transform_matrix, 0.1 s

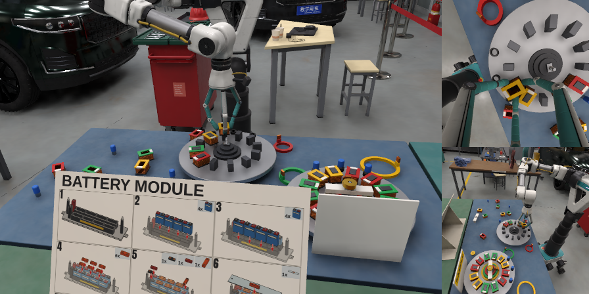R 454 -50 73, -1 0 -100, 58 -81 -1, 35, tips 0 -24 199, 20 11 199, -21 12 199. Base. Camera 1459 -25 573, -87 -3 -49, -1 100 -4
matrix: 0.814 0.581 -0.010 0.454 0.581 -0.814 0.003 -0.050 -0.006 -0.008 -1.000 0.073; gripper: 0.035; thumb: 0.000 -0.024 0.199; index: 0.020 0.011 0.199; middle: -0.021 0.012 0.199
base: 0.000 0.000 0.000

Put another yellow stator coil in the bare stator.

matrix: 0.813 0.582 -0.013 0.454 0.582 -0.813 0.002 -0.049 -0.009 -0.009 -1.000 0.052; gripper: 0.020; thumb: 0.000 -0.016 0.198; index: 0.012 0.006 0.197; middle: -0.013 0.005 0.196
